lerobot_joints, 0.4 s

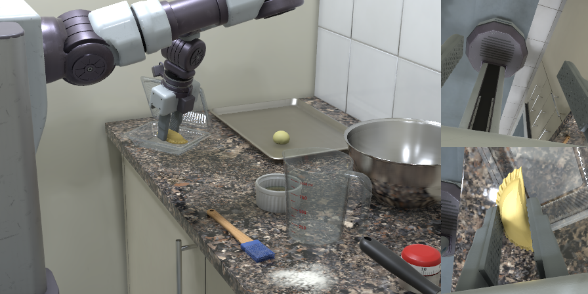R joints 26 106 -42 131 -51 -5 95, 341 -450 49, 31 7 -95, 43 -90 8, 26. L joints 131 -6 -115 72 -77 47 164, 513 -33 263, 0 0 -100, 0 -100 0, 104. Torso joints 741. Camera -1134 51 622, 86 -37 -36, -39 -92 1
{"right_j1.pos": 25.9, "right_j2.pos": 106.5, "right_j3.pos": -42.2, "right_j4.pos": 130.7, "right_j5.pos": -51.3, "right_j6.pos": -4.7, "right_j7.pos": 94.8, "right_grip.pos": 25, "left_j1.pos": 130.9, "left_j2.pos": -5.8, "left_j3.pos": -114.5, "left_j4.pos": 71.7, "left_j5.pos": -77.2, "left_j6.pos": 47.4, "left_j7.pos": 163.9, "left_grip.pos": 100, "t1.pos": 741.2}

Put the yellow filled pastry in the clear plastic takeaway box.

{"right_j1.pos": 22.6, "right_j2.pos": 96.8, "right_j3.pos": -28.3, "right_j4.pos": 131.6, "right_j5.pos": -67.5, "right_j6.pos": -13.0, "right_j7.pos": 119.4, "right_grip.pos": 25, "left_j1.pos": 130.9, "left_j2.pos": -5.9, "left_j3.pos": -114.5, "left_j4.pos": 71.7, "left_j5.pos": -77.2, "left_j6.pos": 47.4, "left_j7.pos": 163.9, "left_grip.pos": 100, "t1.pos": 741.2}
